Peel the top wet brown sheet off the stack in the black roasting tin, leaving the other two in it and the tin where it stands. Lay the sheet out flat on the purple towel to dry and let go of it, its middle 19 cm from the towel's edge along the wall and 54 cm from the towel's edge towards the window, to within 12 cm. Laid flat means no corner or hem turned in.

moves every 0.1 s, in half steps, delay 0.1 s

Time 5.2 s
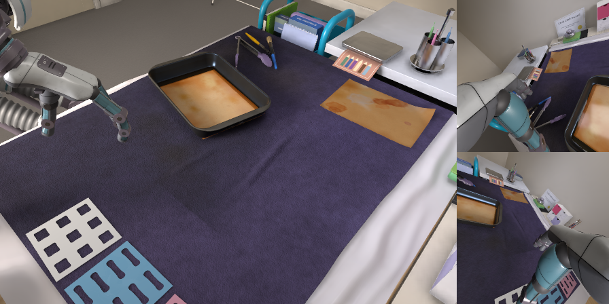C545 R436620375500600501600500501119t521486652i530630654m506630655e309529403 L503604536500600500400500498119t522514652i530370654m506370654e444585641

hold
R506500507501500496500t500503501i500497501m500496500
R512500518501500487500t500507501i500493501m500493500
R520500528502502481500t500510501i500490501m500490500
R528500537504502481500t500511500i500490500m500489500
R536502548506502478500t500510500i500490500m500489500
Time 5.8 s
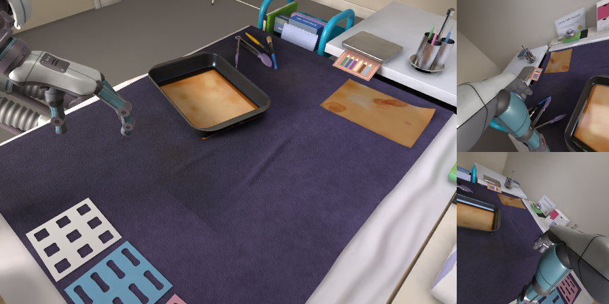C545 R440620380509600502600491500105t521495653i530620655m506622654e306530403 L503604536500600500400500498119t522514652i530370654m506370654e444585641

R544504556506504478500t500511500i500490500m500489500
R550506563506506478500t500511500i500489500m500489500
R553506569505508476500t500511500i500490500m500489500
R553506571508510478500t500511500i500490500m500489500
R553508569508512478500t500504500i500499500m500499500
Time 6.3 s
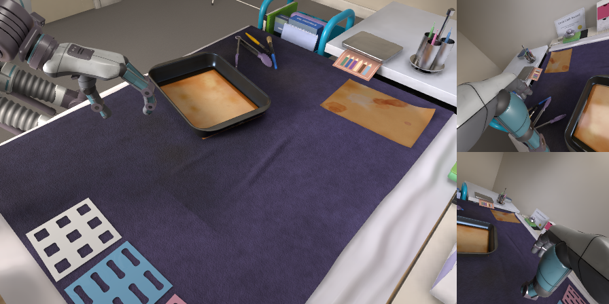C545 R454621396529596506596471494072t521511653i530604655m506604655e310529403 L503604536500600500400500498119t522514652i530370654m506370654e444585640

R555510568508516480500t501513499i500493499m500496499e559476510
R555512568509518482500t500499500i500498500m500498500e561490498
R557516570511522485500t500499500i500499500m500499500e567500490
R557518570512524487500t500508500i500494500m500496500e570510481
R555516570510526490500t500501500i500499500m500499500e572520475
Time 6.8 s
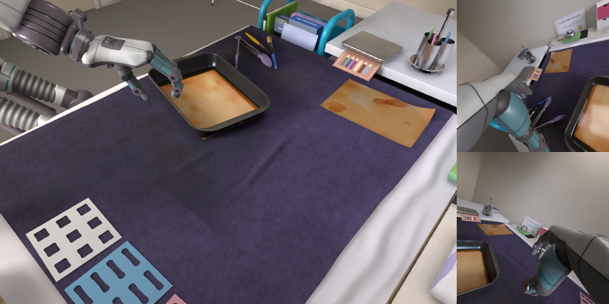C545 R469624414544590507588459475062t522517653i530599655m506600654e326523405 L503604536500600500400500498119t522514652i530370654m506370654e444585641

R555518570509526494500t500499500e579530467
R555520570510528498500e586542464
R557522568510528500500e596554462
R554524564511528504500t500499500e601556467
R551524561510526508500e604550480
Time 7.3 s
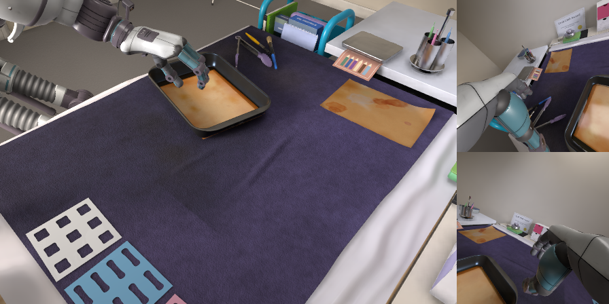C545 R484629432547588503577460450060t522518653i530598655m506599654e349531398 L503604536500600500400500498119t522514652i530370654m506370654e444585641

R549526559508526511500e612516518
R549532561507526515500e622482558
R555536566506524517500e625492560
R553544567506522519500e620528538
R548550555506522521500e611552524
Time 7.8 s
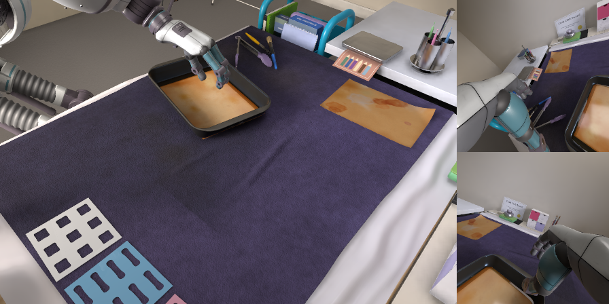C545 R497638448535594498567474430060t522518653i530598655m506599654e380534404 L503604536500600500400500498119t522514652i530370654m506370654e444585640

R542552544507520525500e600558520 L499500496
R535550540505518525500e586554521
R527544533505516525500e574550521
R519540525503514526500e559546516
R515530513503512524500e547544511
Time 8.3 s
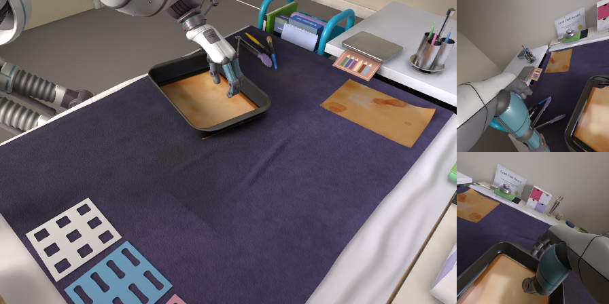C545 R506651459511599499557492418060t521518653i530598655m506599654e406548411 L503604536500600500400500498119t522514652i530370654m506370654e444585640

R509522506502508520500e534538505
R505510503502504510500
hold
hold
hold
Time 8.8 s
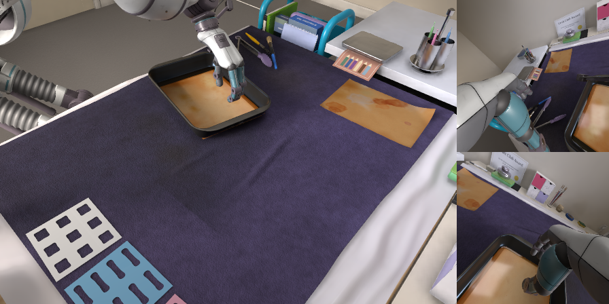C545 R507655461500600500553500415060t521518653i530598655m506599654e414555413 L503604536500600500400500498119t522514652i530370654m506370654e444585641

R487514499
R477530497
R477548497
R485560497
R494560499
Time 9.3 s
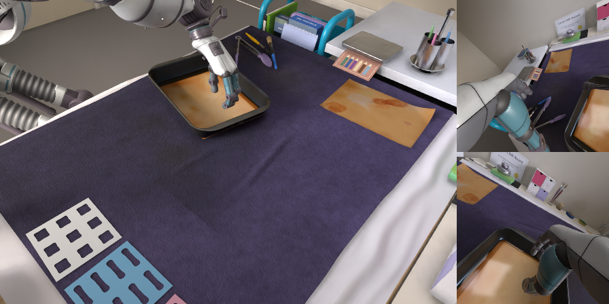C545 R503662460500600500553500415060t521518653i530598655m506599654e414557411 L503604536500600500400500498119t522514652i530370654m506370654e444585641

R498550500
R500534500e511526496
R500522500e506530489
R500514500e503528487
R500510500e501526487
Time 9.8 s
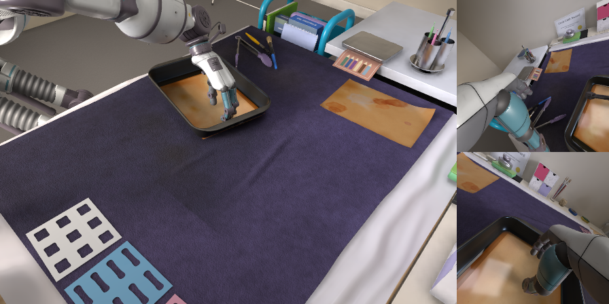C545 R503673460500600500553500415060t521518653i530598655m506599654e417564411 L503604536500600500400500498119t522514652i530370654m506370654e444585641

hold
R500502500
hold
hold
R500504500
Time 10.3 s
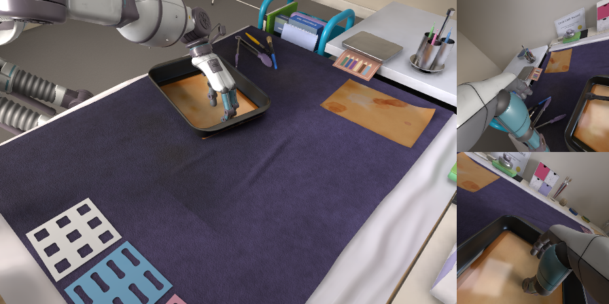C545 R503673460500600500553500415060t522518653i530598655m506599654e417567409 L503604536500600500400500498119t522514652i530370654m506370654e444585641

R500508500
R500508500
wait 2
R500506498m500499500
Rt500502500i500498500
R500504500t500505500i500495500m500495500
Ri500495500
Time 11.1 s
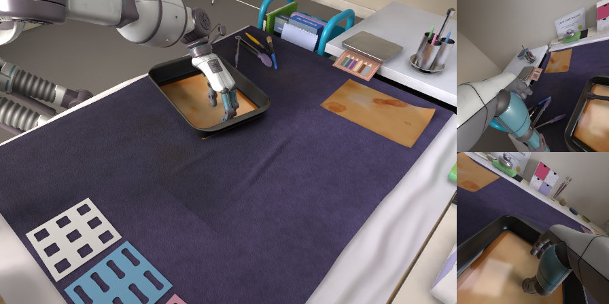C545 R503674460500600500553500415060t521517653i530598655m506598654e417567409 L503604536500600500400500498119t522514652i530370654m506370654e444585641

Ri500495500
Rt500501500i500499500m500496500
Rm500496500
Rm500496500
Rm500496500
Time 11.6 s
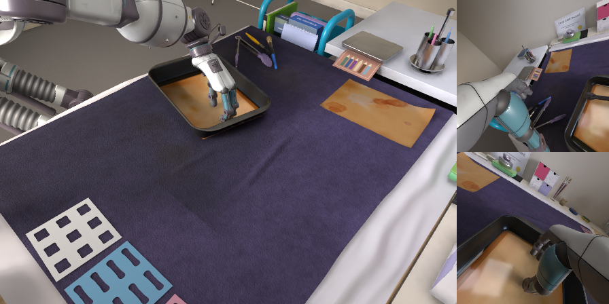C545 R503674460500600500553500415056t521518653i530597655m506592654e417567409 L503604536500600500400500498119t522514652i530370654m506370654e444585641

Rm500496500
Rm500496500
Rm500496500
Rm500496500
Rm500496500
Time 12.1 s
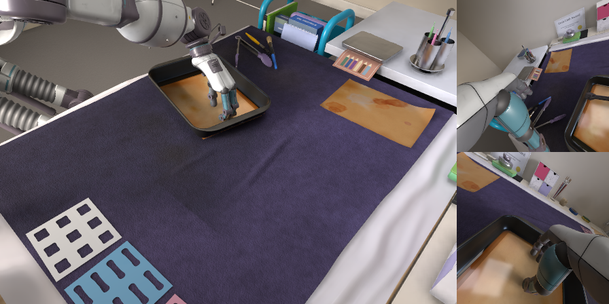C545 R503674461500600500553500415053t521518653i530597655m506586654e417567409 L503604536500600500400500498119t522514652i530370654m506370654e444585641

Rm500496500
Rm500496500
Rm500496500
Rm500496500
Rm500496500
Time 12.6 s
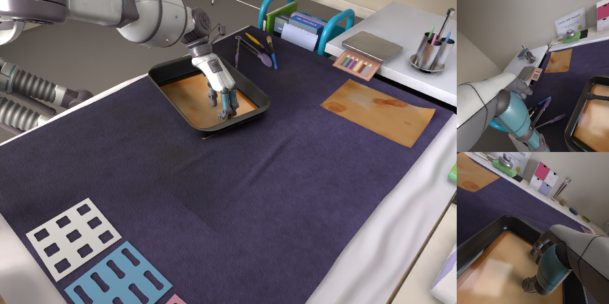C545 R503674461500600500553500415050t521518653i530597655m506579654e417567409 L503604536500600500400500498119t522514652i530370654m506370654e444585641

Rm500496500
Rm500496500
Rm500496500
Rm500496500
Rm500496500
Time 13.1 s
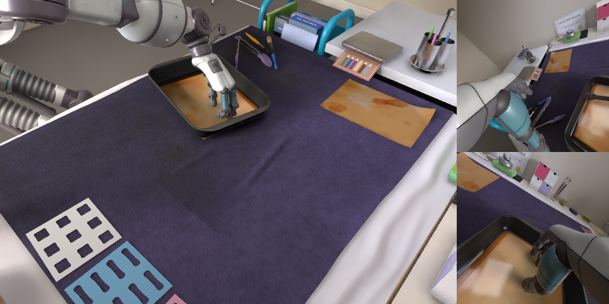C545 R503674461500600500553500415046t521518653i530597655m506573654e417567409 L503604536500600500400500498119t522514652i530370654m506370654e444585641

Rm500496500
Rm500495500
Rm500495500
Rm500495500
Rm500495500
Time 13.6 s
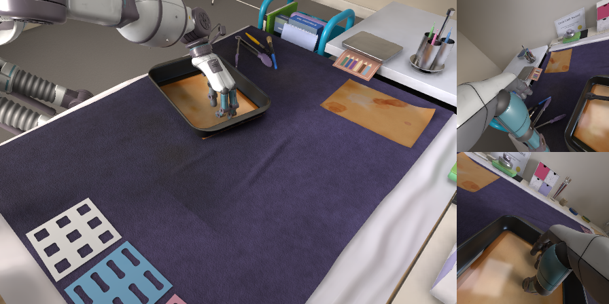C545 R503674460500600500553500415043t521518653i530597655m506567654e417567409 L503604536500600500400500498119t522514652i530370654m506370654e444585641

Rm500495500
Rt501514499i500492499m500497498
Rt502526496i500485498m500494496
Rt502534493i500480496m501491495
Rt502529492i500483496m501491496
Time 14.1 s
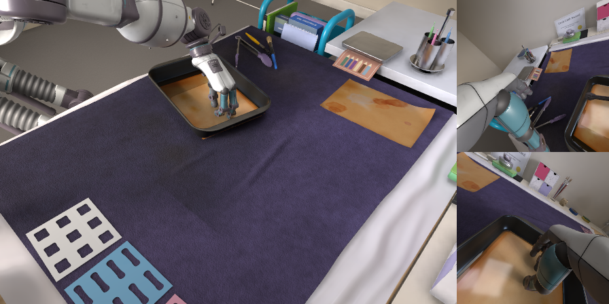C545 R503674461500600500553500415027t522528653i530590654m506561653e417567409 L503604536500600500400500498119t522514652i530370654m506370654e444585641

Rt501517495i500487497m501493498
Rt500509497i500492498
Rt497483507i500509504m499506504
Rt497486507i500508504
Rt497490505i500505503
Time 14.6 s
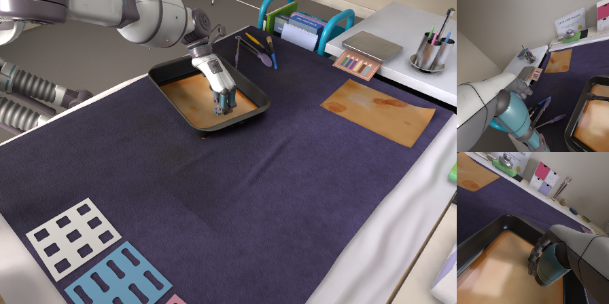C545 R503674460500600500553500415000t524553648i530573651m507554651e417567409 L503604536500600500400500498119t522514652i530370654m506370654e444585641

Rt499501502i500500502
Rt499503501i500497501
Rt499504500i500496500
R500502500t499497500i500496500m500513501
R500496500t499492500i500499500m500517501
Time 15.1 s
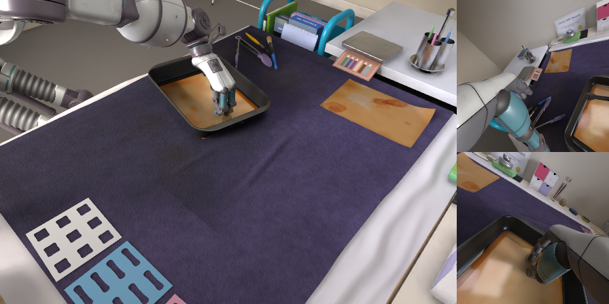C545 R503674461500600500553500415003t522545653i529578655m506560654e417567409 L503604536500600500400500498119t522514652i530370654m506370654e444585641

R494490501t499498500i500493499m500510500
R484490503t500498500i500498499m500506500
R482494504t500497500i500504500m500505500
R488498502t500492500i500510500m500509500
R496504501498500500500t500489500i500512500m500511500
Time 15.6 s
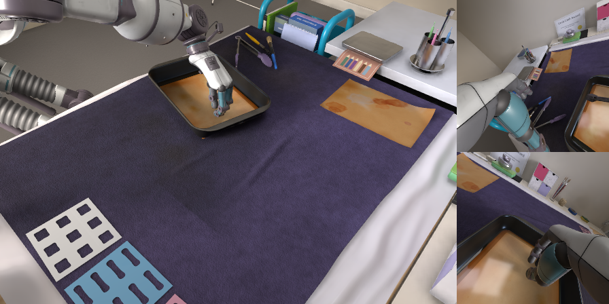C545 R500672461500600500553500415014t521540653i529574654m506576655e416566408 L503604536500600500400500498119t522514652i530370654m506370654e444585641

R500510500t500489500i500512500m500511500
R502514502500500500500t500489500i500512500m500511500
R502512500t500489500i500511500m500511500
R500508500t501487500i500511500m500511500
Rt501482500i500511500m500514500
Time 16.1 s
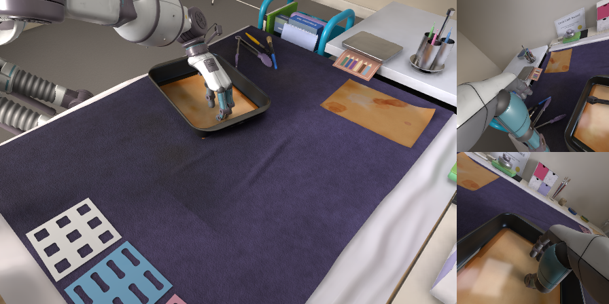C545 R500674461500600499553499415045t520527653i530593655m506592655e417566409 L503604536500600500400500498119t522514652i530370654m506370654e444585640

Rt502478499i500511500m500517499
Rt502473499i500511500m500518499
Rt502473499i500509500m500516499
Rt501478499m500507500
Rm500498501
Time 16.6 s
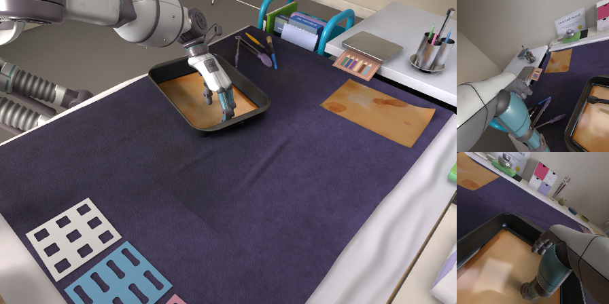C545 R500674461500600500553500415086t522505653i530608655m506615654e417567409 L503604536500600500400500498119t522514652i530370654m506370654e444585641

Rt500495500i501500500m500498501
Rt499511501i500494500m500496501
Rt500521501i500489500m500494500
Rt500527500i500486500m500492500
Rt501531498i500484499m500489500
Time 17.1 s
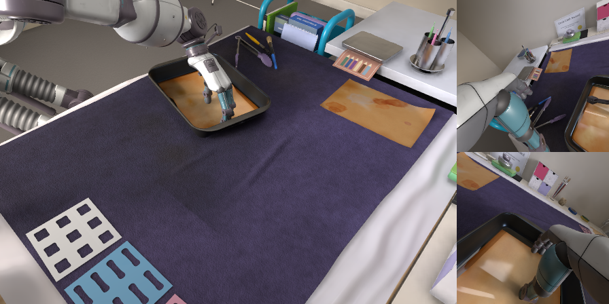C545 R500674461500600500553499415085t522504654i530604655m506615654e417567409 L503604536500600500400500498119t522514652i530370654m506370654e444585641

Rt501530496i500484497m500489499
Rt502528495i500483497m500487499
Rt502523494i500485497m500486498
Rt501513497i500491499m500488499
Rt500502500i500498500
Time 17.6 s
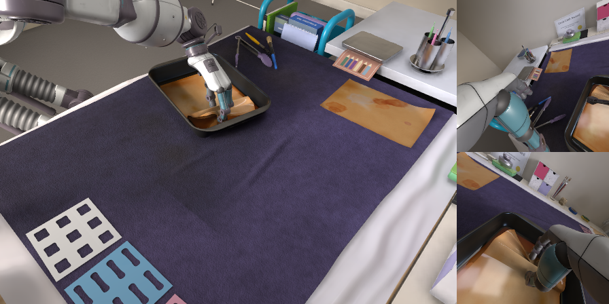C545 R500674461500600500553500415030t523538650i530580652m506599654e417567409 L503604536500600500400500498119t522514652i530370654m506370654e444585641

Rt499491503i500504502m500494500
Rt498486504i500507503m500496501
Rt499488503
Rt499491502
Rt499494501i500501501m500497500
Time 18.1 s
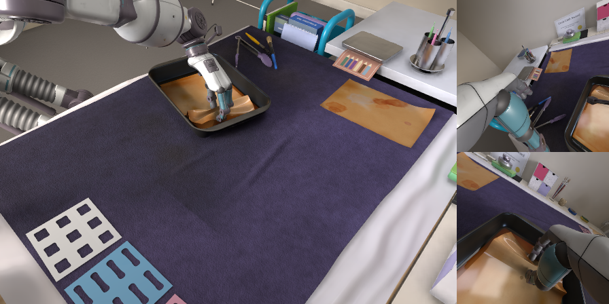C545 R500674461501600499553499415030t522535652i530580654m506592654e417566409 L503604536500600500400500498119t522514652i530370654m506370654e444585641

hold
hold
Rt500496501
hold
Rt500499501i500499500m500498500
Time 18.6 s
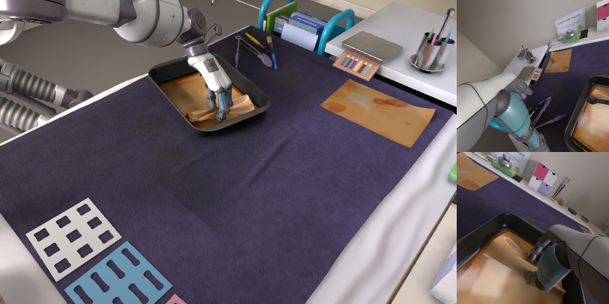C545 R500674461501600499553499415031t522534652i530580654m506590654e417567409 L503604536500600500400500498119t522514652i530370654m506370654e444585641

Rt501508499i500494499m500495499
Rt502518495i500487496m500491498
Rt502526492i500483494m500489497
Ri500486495m500491498
hold
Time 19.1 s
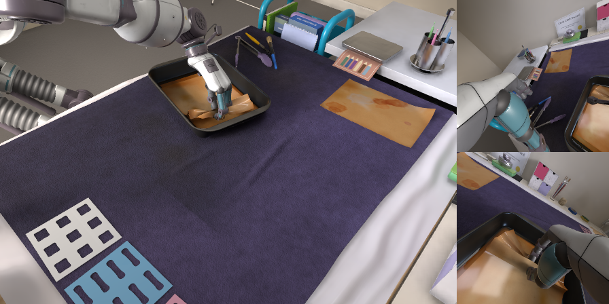C545 R500674461500600499553499415010t523546650i530569651m506584653e417567409 L503604536500600500400500498119t522514652i530370654m506370654e444585641

Rt501515495i500490497m501492498
Rt501515495m501493498
Rt501516494i499489496m501493498
Rt501517494i499488496m500493498
Ri499487496
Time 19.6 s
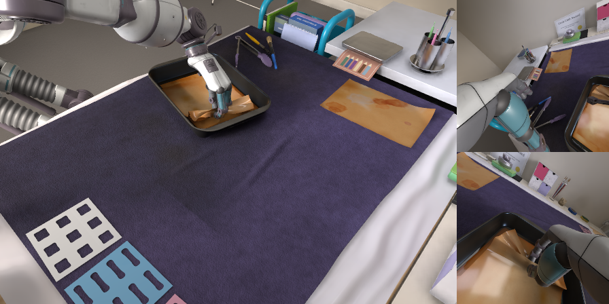C545 R500674461501600499553499415004t523549650i530568652m506578652e417567409 L503604536500600500400500498119t522514652i530370654m506370654e444585641

Rt502518494m500494499
Rt502519493i500486495m500495499
Rt502520492i500485494m500495499
Rt502520492m500495499
hold
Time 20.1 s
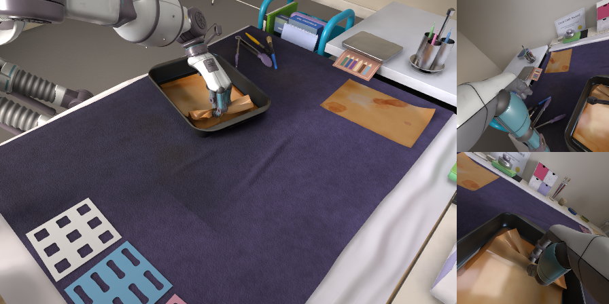C545 R500674461501600499553499415001t523549651i530567653m506573652e417567409 L503604536500600500400500498119t522514652i530370654m506370654e444585641

Rt502521492i500484494
R500502500m500496499
R500500500
Rt501522491i498483493m500496498
R500502500
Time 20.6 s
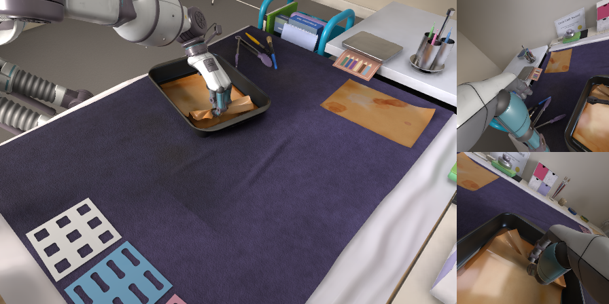C545 R500673461501600499553499415000t523549651i531567653m506570652e417566409 L503604536500600500400500498119t522514652i530370654m506370654e444585641

hold
Rm500496499
hold
Ri501482493
Rt503523491
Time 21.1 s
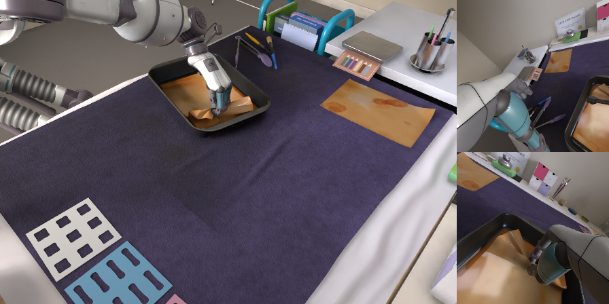C545 R500673461501600499553499415000t522549651i528567653m506569651e417566409 L503604536500600500400500498119t522514652i530370654m506370654e444585641

Rt502522491i500483493
R500502500t501520492i498485494
R500500500t501519493m500498500
R500494500t501517494i500486495
R500488500m500499500
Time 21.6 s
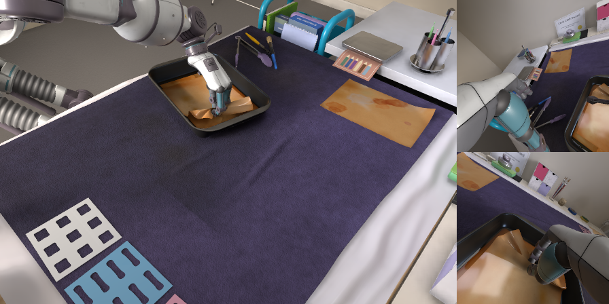C545 R500673461501600499553499415000t522549652i528566654m506568652e416566409 L503604536500600500400500498119t522514652i530370654m506370654e444585641

R500480500
R500470500t501517494i499487495
R500456500
R500446498
R500436498t501516494
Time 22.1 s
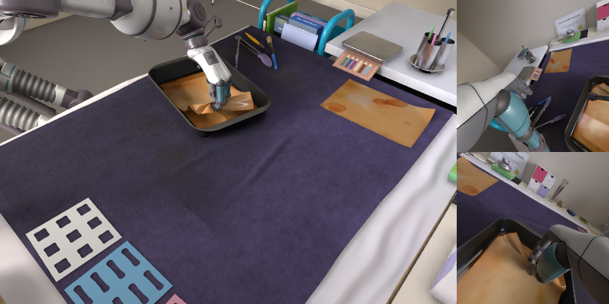C545 R500666461501600500553499415000t522549652i530566654m506568652e414563408 L503604536500600500400500498119t522514652i530370654m506370654e444585641

R502432498
R502436498
R502446498
R502468498
hold
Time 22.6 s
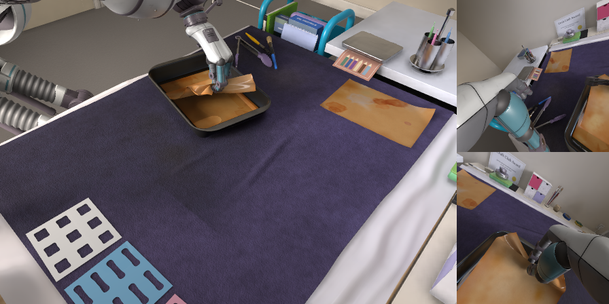C545 R500650461501600500553499415000t522549652i530566654m506568652e409556407 L503604536500600500400500498119t522514652i530370654m506370654e444585641

hold
hold
hold
hold
R502480498t501515495e495500497
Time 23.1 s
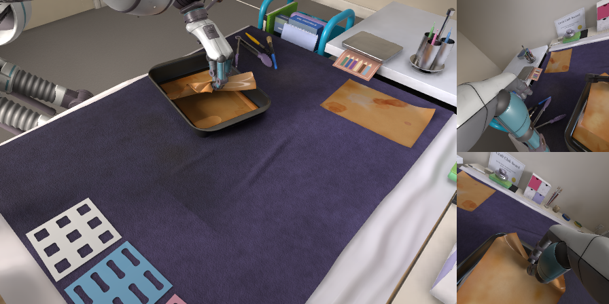C545 R500649460500600500553499415000t522549652i530566654m506568652e408556407 L503604536500600500400500498119t522514652i530370654m506370654e444585641

R505460495t501514495i500488496e489494494
R506444491i500489496m500499500
R508434488t501513495
R511422483t501513496
R516412476
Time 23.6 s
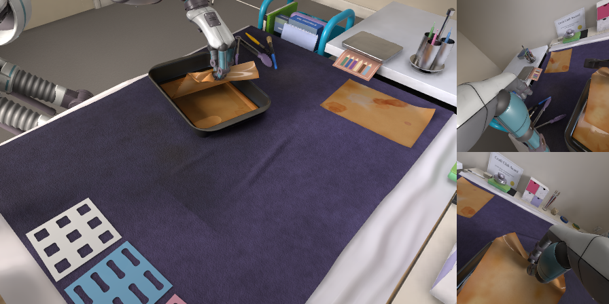C545 R501638459500600500553499415000t522549652i530565655m506568652e405553406 L503604536500600500400500498119t522514652i530370654m506370654e444585640

R521410465
R529414451
R540428437e486498491
R547444423498496500500
R552464414500492500500i499489496
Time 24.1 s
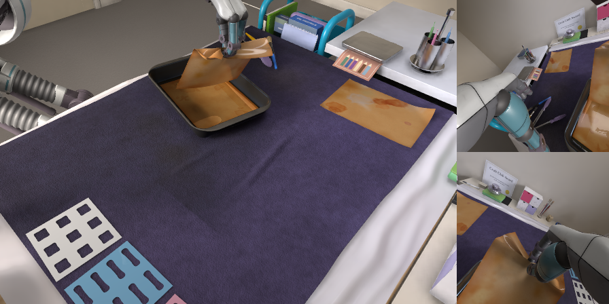C545 R508615448500600500553500415000t522549653i531566655m506568652e399549405 L503604536500600500400500498119t522514652i530370654m506370654e444585641

R552476407500492498500
R550488404500490498500
R550498404500490498500
R552512404500490498500
R552524406500490498500
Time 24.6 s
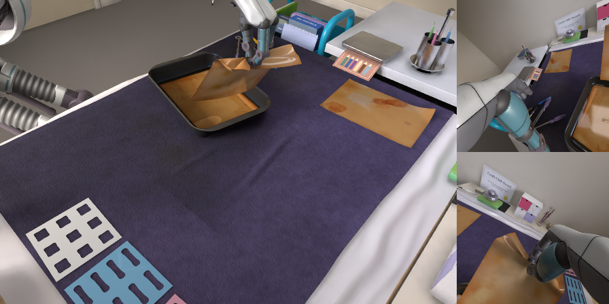C545 R522609423500600500560500420000t522549653i531565655m506568652e398553401 L503604536500600500400500498119t522514652i530370654m506370654e444585641

R555534411500490498500
R556544417498490498500
R560554424498490498500
R561562430500490498500
R560570436500490498500
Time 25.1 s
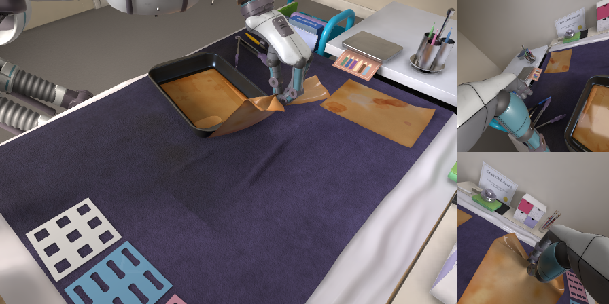C545 R536618400499600500567501426000t522549653i531565655m506568652e404561401 L503604536500600500400500498119t522514652i530370654m506370654e444585640

R559574439500492498500
R558580445
R555584450499498496500
R550590455
R545594460
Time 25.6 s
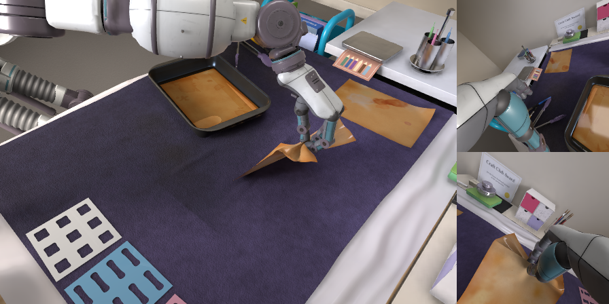C545 R551637384499600501572501430000t522549653i531565655m506568652e417574406 L503604536500600500400500498119t522514652i530370654m506370654e444585640

R536596468
R528594478
R519588484
R514578491
R509564494
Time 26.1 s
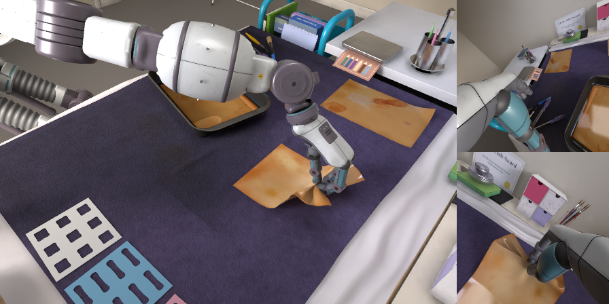C545 R560661375500600500572500430000t522549653i531565655m506568652e428589412 L503604536500600500400500498119t522514652i530370654m506370654e444585640

R504552497
R502540500500500500500
R500528502t501512496
R500516502
hold
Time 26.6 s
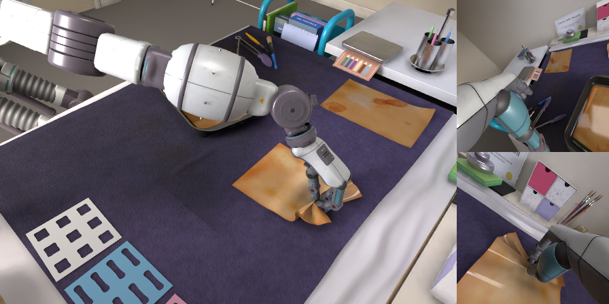C545 R561673374500600500572500430000t521550652i531566655m506568652e431596414 L503604536500600500400500498119t522514652i530370654m506370654e444585640

hold
hold
R500506502t501508497i499493497m500502501
R500504502t500492500i499509500m500514502
R504504499t500473501i499523501m500526502
R507504494t501469502i500527501
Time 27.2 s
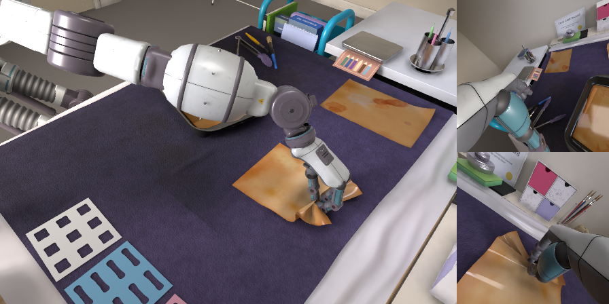C545 R561673374500600500572500430000t521549652i530567655m506572653e431596414 L503604536500600500400500498119t522514652i530370654m506370654e444585640

R507502494t500474500i500520499m500516500
R507498494i500519499m500509500
R507500494t500492499i500512499
R507500493t500497500i500506500
R507502493t500500501i500499500
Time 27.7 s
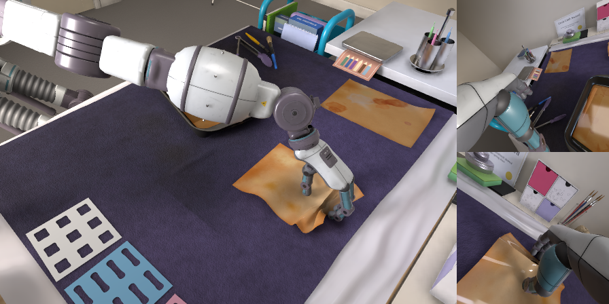C545 R563673373500600500572500430062t521517653i530600655m505598655e433599417 L503604536500600500400500498119t522514652i530370654m506370654e444585640

R507500494
R507500494
R507500493t500501500
R507500493
R507500494
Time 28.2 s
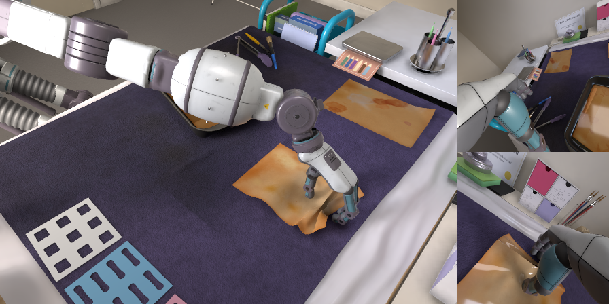C545 R565674371500600500572500430062t521516654i530599655m505599655e436602420 L503604536500600500400500498119t522514652i530370654m506370654e444585640

R507502494
R507502493
R507500493
R507498494
R511494496
